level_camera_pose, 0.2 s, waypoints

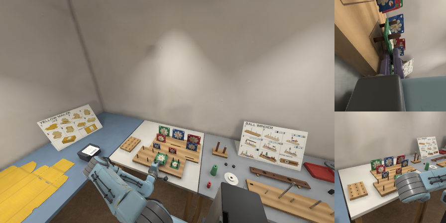R -64 772 552, 34 0 94, 1 -100 0, 6. Base. Camera 817, 0 50 87, 100 0 0
R484693388534500594501400500006 B500500500

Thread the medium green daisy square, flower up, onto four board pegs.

R484694388534500594501400500000
